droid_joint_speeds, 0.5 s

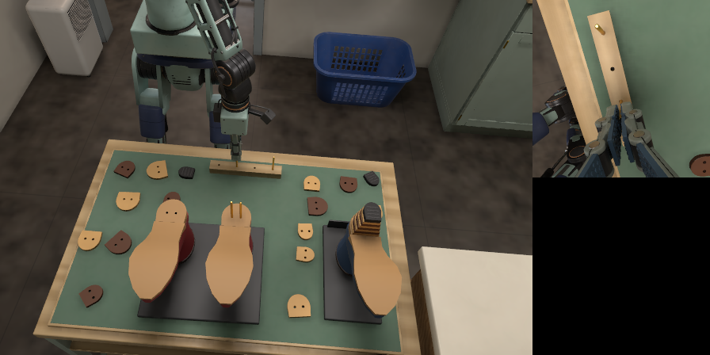R joints -13 35 22 120 -26 29 -36, 381 220 93, 0 0 -100, 100 2 0, 3. Torso joints 413. Base. Camera 1050 302 932, -58 0 -82, -6 100 5

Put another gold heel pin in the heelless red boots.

[0.32, -0.25, 0.23, -0.21, 0.24, 0.46, -0.37, 1.00, 0.000, 0.000, 0.000, 0.000]
